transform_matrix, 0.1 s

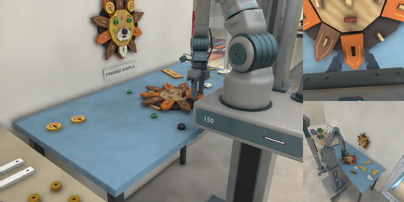R -96 -260 871, 0 0 -100, -100 2 0, 45. Base. Camera 865 269 1302, -71 -58 -39, -63 78 -1
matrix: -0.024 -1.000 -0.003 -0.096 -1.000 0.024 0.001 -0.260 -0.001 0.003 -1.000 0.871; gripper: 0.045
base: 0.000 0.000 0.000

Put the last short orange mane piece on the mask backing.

matrix: -0.025 -1.000 -0.003 -0.096 -1.000 0.025 0.001 -0.260 -0.001 0.003 -1.000 0.863; gripper: 0.035
base: 0.000 0.000 -0.001
